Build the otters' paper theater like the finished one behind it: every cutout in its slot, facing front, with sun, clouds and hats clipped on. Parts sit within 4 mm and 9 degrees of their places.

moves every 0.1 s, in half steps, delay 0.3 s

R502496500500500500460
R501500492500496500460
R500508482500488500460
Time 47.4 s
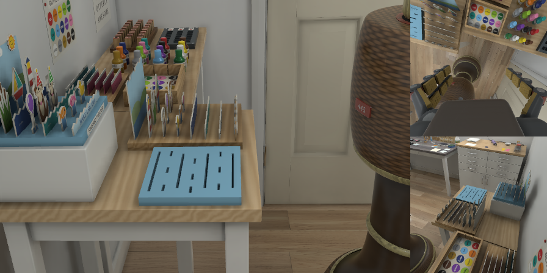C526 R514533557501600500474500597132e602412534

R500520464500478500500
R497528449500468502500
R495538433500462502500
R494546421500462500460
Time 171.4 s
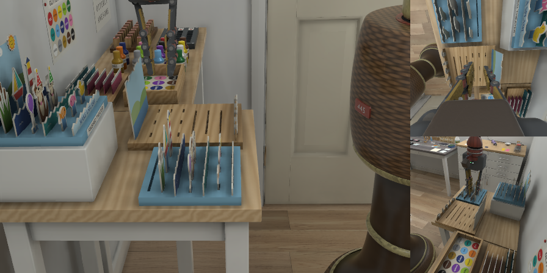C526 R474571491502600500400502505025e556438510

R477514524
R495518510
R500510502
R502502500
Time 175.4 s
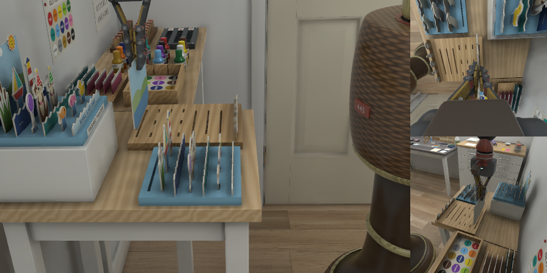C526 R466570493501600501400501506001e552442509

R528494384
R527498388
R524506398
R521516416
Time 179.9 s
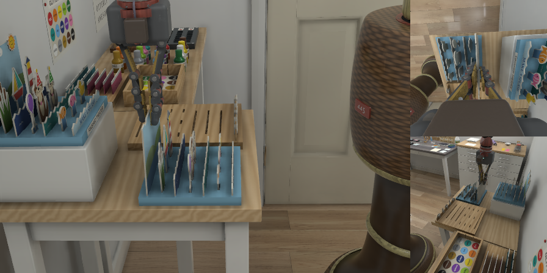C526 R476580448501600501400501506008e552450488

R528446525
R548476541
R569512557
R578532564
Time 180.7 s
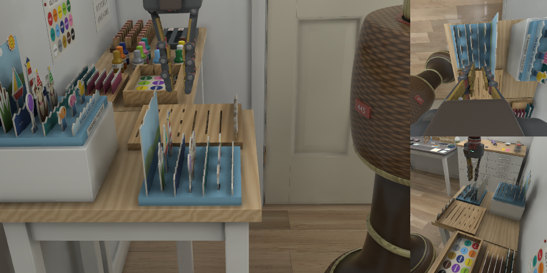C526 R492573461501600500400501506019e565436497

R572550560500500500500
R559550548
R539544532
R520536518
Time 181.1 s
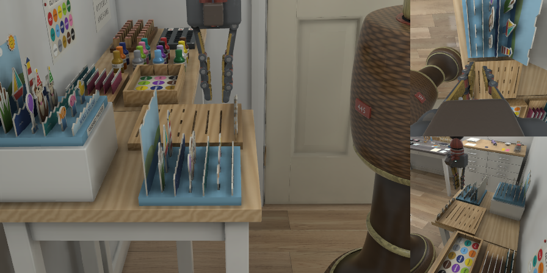C526 R510584475501600500400501506019e570433502

R507522507
R504512504
R502502502
hold
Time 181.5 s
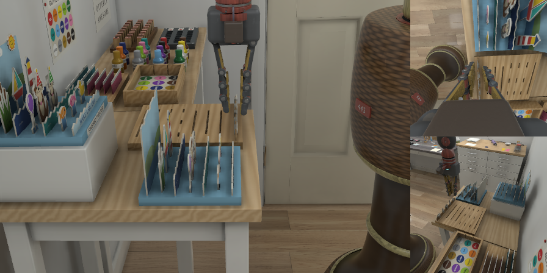C526 R513591478501600500400501506019e569436502

hold
hold
hold
hold
hold
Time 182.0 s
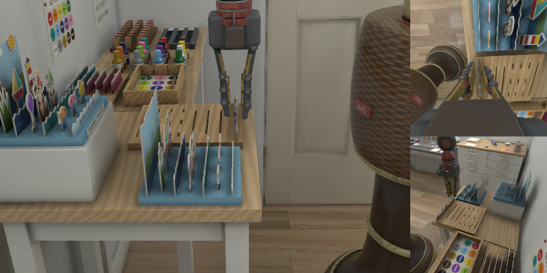C526 R514592478501600500400501506019e568436502

R500498502
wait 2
R502496502
hold
R502498502
R502514502
R502530504
R504538504
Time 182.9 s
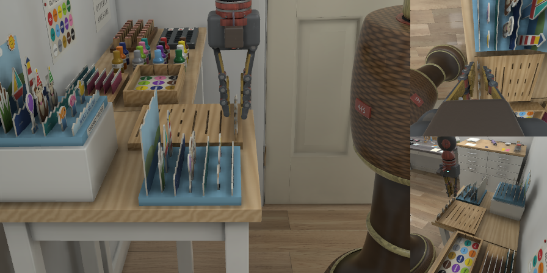C526 R513592478501600500400501506019e568436502

R502536502
R502524502
R502514502
hold
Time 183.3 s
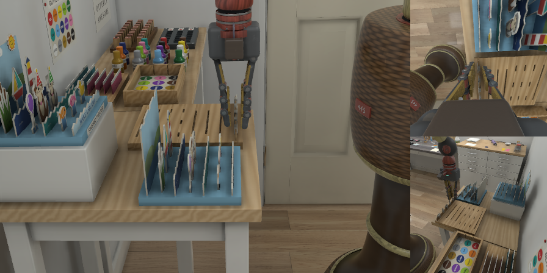C526 R513600478501600500400501506019e564440500

hold
hold
R502496502500500500481
hold
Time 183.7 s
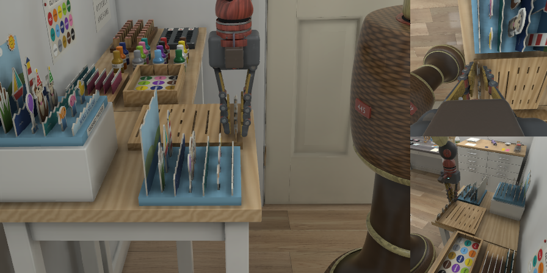C526 R513601478501600500400501506019e563442500

hold
R502498502
hold
hold
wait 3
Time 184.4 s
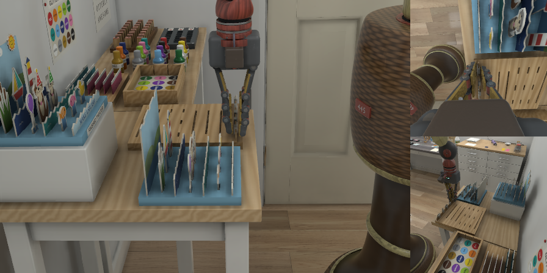C526 R514601478501600501400501506007e563442500

hold
hold
hold
R502480502
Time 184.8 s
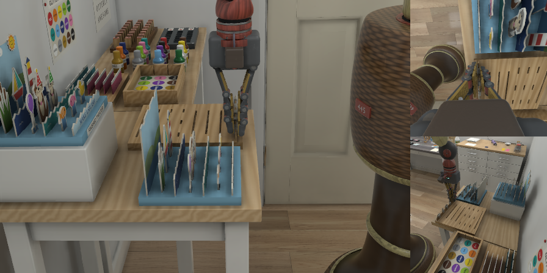C526 R514601478501600500400501506006e563442500

R500462502
R494438495
R485428484
R466426460
R452436441
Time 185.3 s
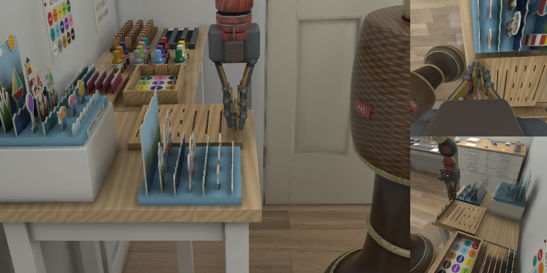C526 R513593478501600500400501506006e566438501

R439446427
R435454425
R435454425
R437454425
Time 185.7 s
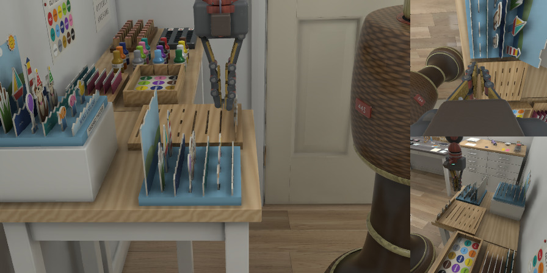C526 R504582467501600501400501506006e568436498

R437454425
R437456425
R437456427
R439460427
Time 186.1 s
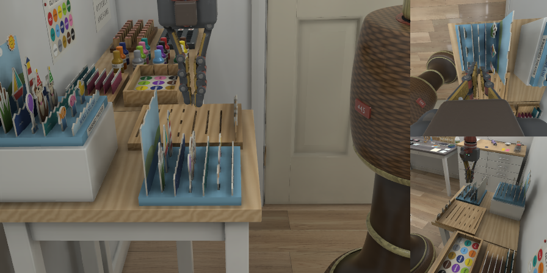C526 R491574452501600501400501505006e563439491

R446476436
R457496449
R475514471
R489520489
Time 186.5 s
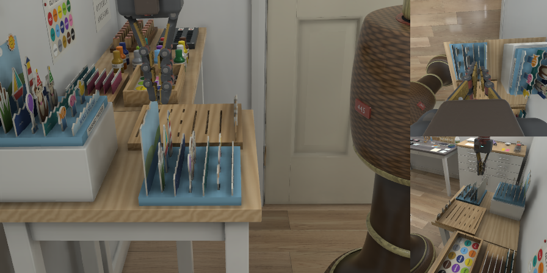C526 R477567436502600501400502506006e557446484

R500516500
R502508502
R502502502
hold
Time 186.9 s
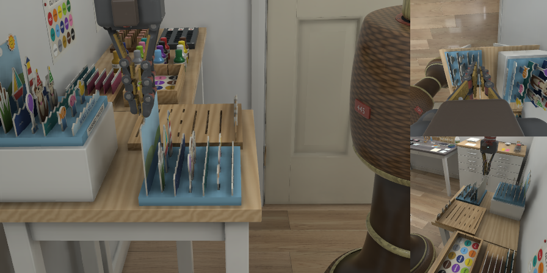C526 R475571433501600501400501506006e554451482

hold
hold
hold
hold
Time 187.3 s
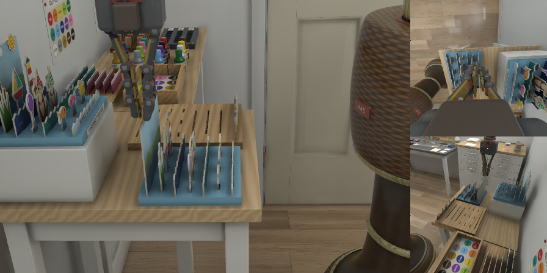C526 R475572433501600501400501506006e554451481

hold
R502496504
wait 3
R504500502498500496500
R506504503499500494500
R504508502
R502506502500500498500
R504504502
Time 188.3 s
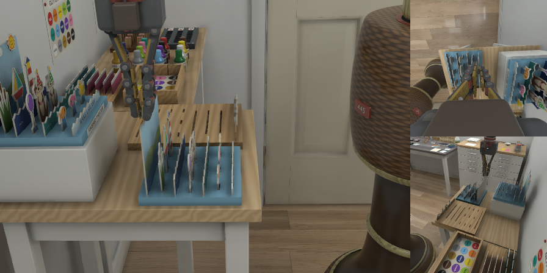C526 R475572433503600500400503506006e553452481

R502500504
R500500504
R498500504
R500504502
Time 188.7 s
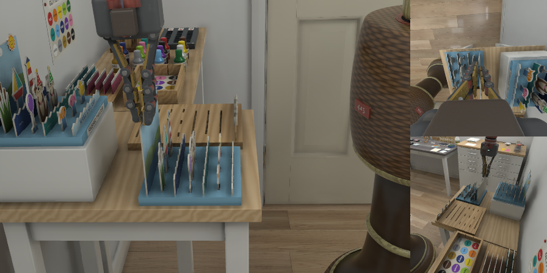C526 R475574433504600500400504506006e552453481

R502506502
R504508502500500504500
R504508502499500506500
R502506502499500506500
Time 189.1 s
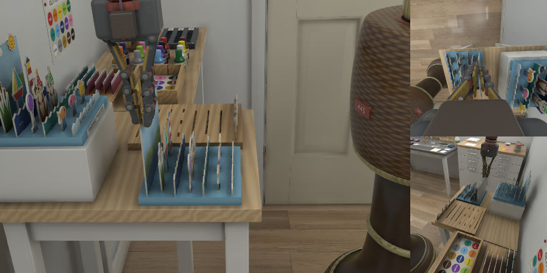C526 R475575433504600500400504506006e551454481

R502504502
R500502502
hold
hold
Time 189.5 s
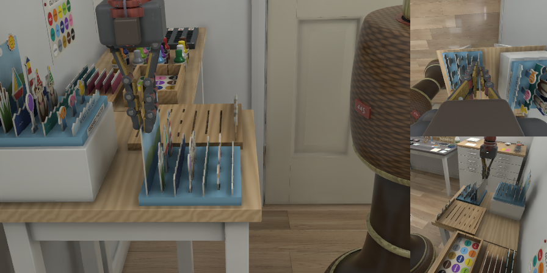C526 R475577433501600500400501506006e552454481

hold
R502496502500500500513
hold
hold
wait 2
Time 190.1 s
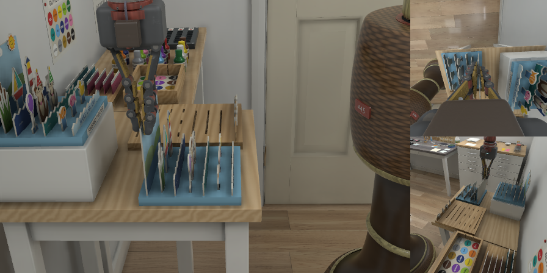C526 R475578433501600500400501506007e552454481

hold
hold
hold
hold
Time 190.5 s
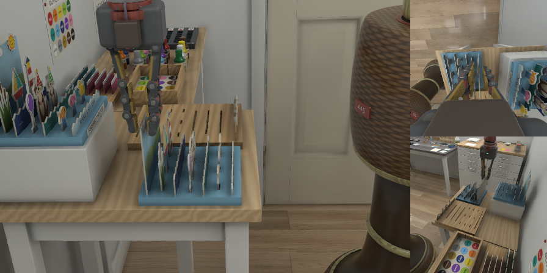C526 R475578433501600500400501506019e552454481

hold
R504480502
R504462504
R503438506
R507428513
R517440532
R528466557
R540496582
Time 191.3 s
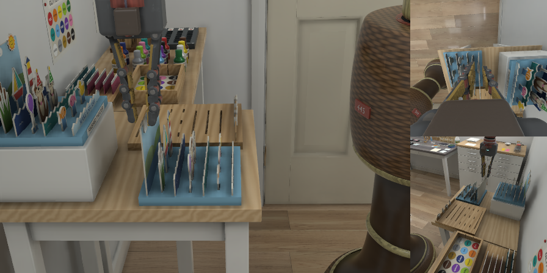C526 R475568434501600500400501506019e555449483

R545512595
R550524602
R548524599
R548524599
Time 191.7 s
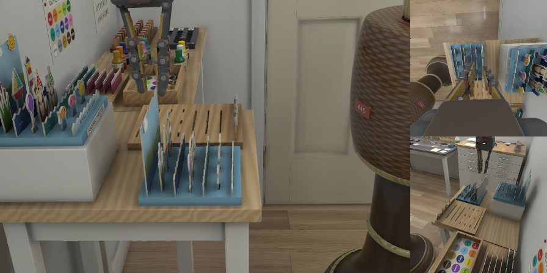C526 R482566448501600500400501506019e561440491

R548526599
R550526602
R550524600
R550524600
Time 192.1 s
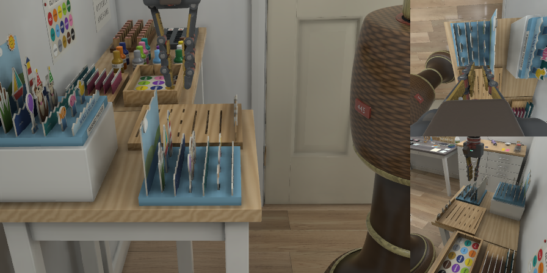C526 R490570465501600500400501506019e566435500

R548524599
R548526601
R548526601
R548526599
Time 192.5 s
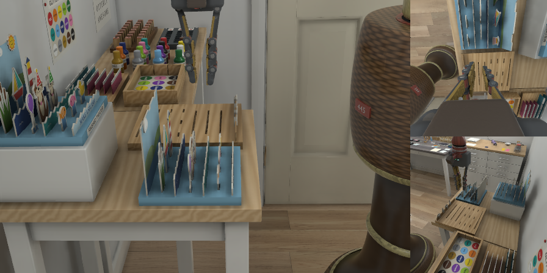C526 R500576484501600499400501506019e570431509

R549526595
R542532583
R534536566
R520536542
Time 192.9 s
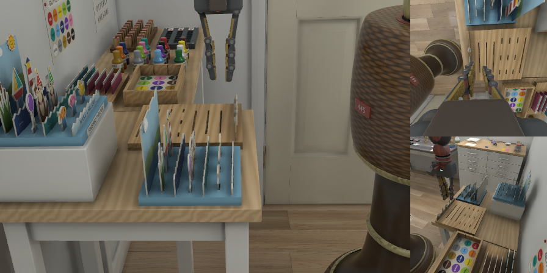C526 R511583506501600499400501505019e573430518

R512530523
R503520508
R502510502
hold
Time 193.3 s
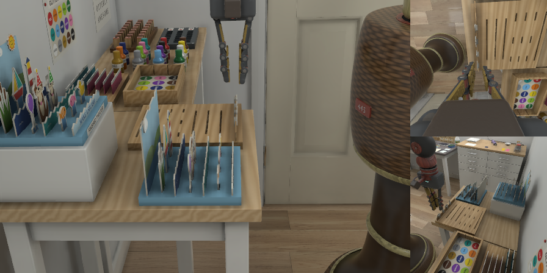C526 R516590516501600499400501506019e571432521

hold
hold
hold
hold
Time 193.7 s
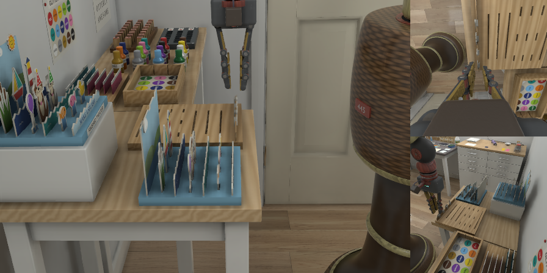C526 R516592516501600500400501505019e570433521

hold
R502498500
R502498498
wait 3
R500514502
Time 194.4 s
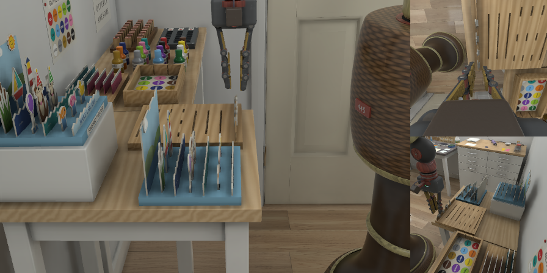C526 R516592516501600500400501506019e570433521

R500530502
R502542500
R502538500
R502526500
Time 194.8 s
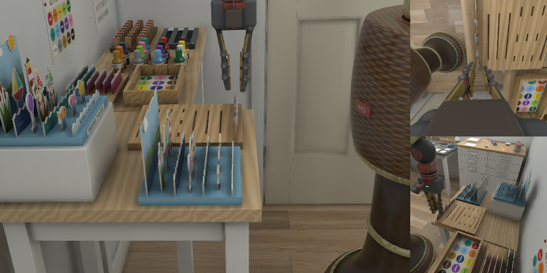C526 R515596516502600500400502506019e567435521

R502512502
hold
hold
R502498500500500500481
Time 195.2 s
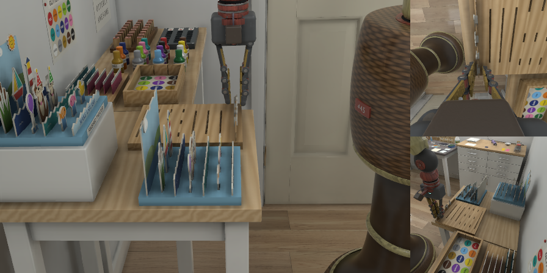C526 R515601516502600500400502506019e564439521

hold
hold
hold
hold
hold
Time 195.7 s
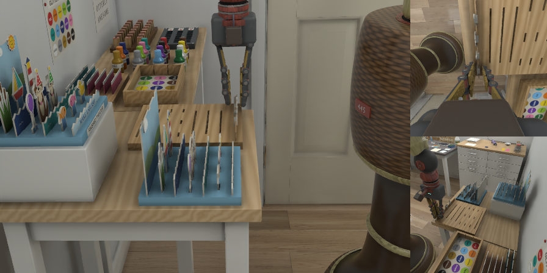C526 R515601516502600500400502506019e563439520

hold
hold
hold
hold
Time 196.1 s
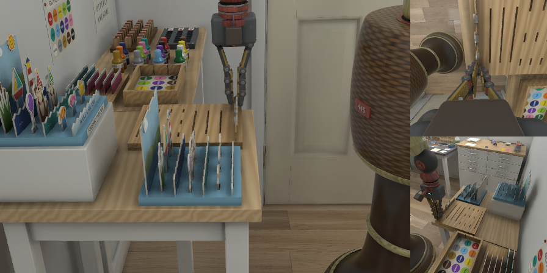C526 R515601516501600500400501506007e563439520

hold
hold
R502480500
R502462500
R500436500
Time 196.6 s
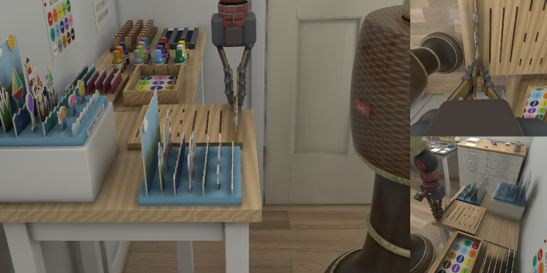C526 R515601516502600500400502506006e563439520

R499422494
R485418474
R473428449
R457446425
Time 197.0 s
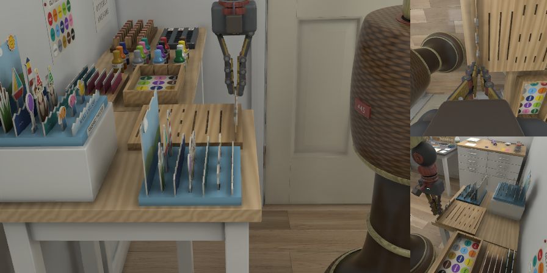C526 R515591515501600500400501506006e570432521

R451460413
R447468408
R445466408
R449468408
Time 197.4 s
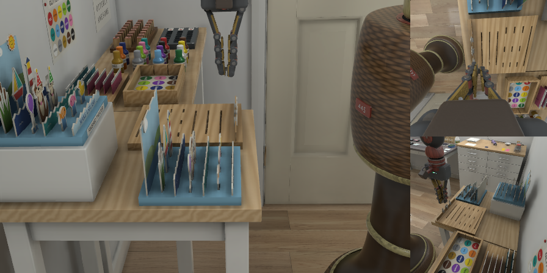C526 R508580502502600501400502506006e572430515

R449466408
R449468410
R447466410
R449468410
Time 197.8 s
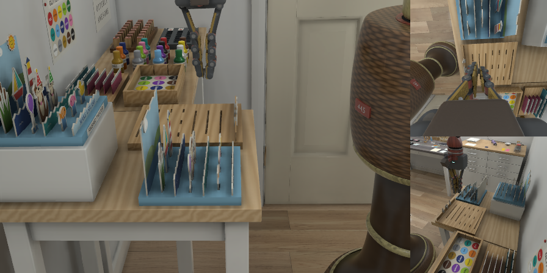C526 R495573481502600501400502506006e568432507

R447468408
R449470410
R450476415
R457494427
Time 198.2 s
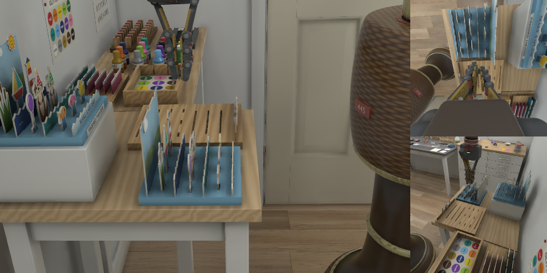C526 R486568465502600501400502506006e563436499

R468514442
R481526468
R493526489
R500518502
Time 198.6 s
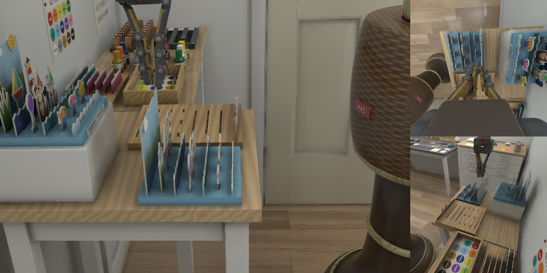C526 R476568448502600501400502506006e557444490

R504510504
hold
hold
hold
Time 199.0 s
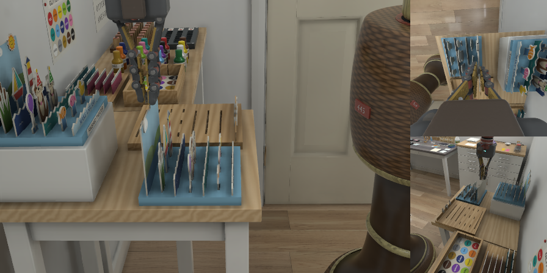C526 R476571447501600500400501506006e555446489

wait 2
R502496504
hold
R502496504
hold
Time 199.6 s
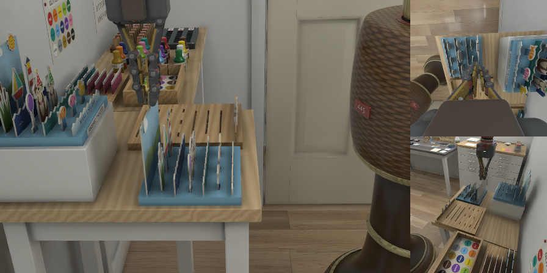C526 R476572447501600500400501506006e555447489

hold
R504500502500500498500
R506504503500500496500
R504508502
R502506502
R502504502
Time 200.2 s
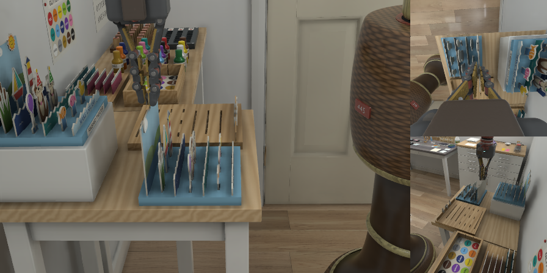C526 R476572447503600501400503506006e554447489

R502502504
R500500504
R498500504
R498502502
